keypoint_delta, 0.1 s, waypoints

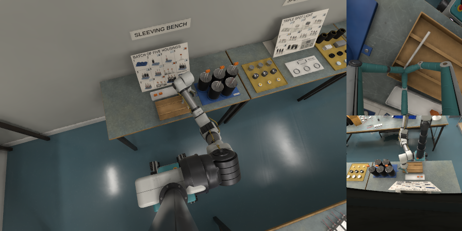R 86 1167 591, 0 100 0, -96 0 -28, 1, tips 0 -7 167, 5 4 167, -5 4 168. Base. Camera 1158, 0 93 36, 100 0 0

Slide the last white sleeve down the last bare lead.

R503488500t500503499i496497497m503497498 B500500500
